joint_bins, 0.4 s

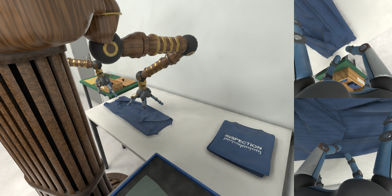R joints 43 86 -127 114 60 -56 70, 578 -179 54, 13 3 -99, 97 22 13, 21, tips 0 -20 179, 145 0 159, 0 21 179, -146 0 157. L joints 53 78 -110 113 65 -72 42, 621 207 123, 12 -5 -99, -91 40 -13, 30, tips 0 25 179, 146 0 158, 0 -25 179, -145 0 158. Torso joints 441. Base. Camera -422 -579 694, 83 31 -47, 31 -95 -8

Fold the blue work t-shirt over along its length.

125 137 136 129 146 124 114 27 128 128 128 128 128 128 128 128 128 128 128 128 130 122 131 134 125 113 177 39 128 128 128 128 128 128 128 128 128 128 128 128 128 128 128 128
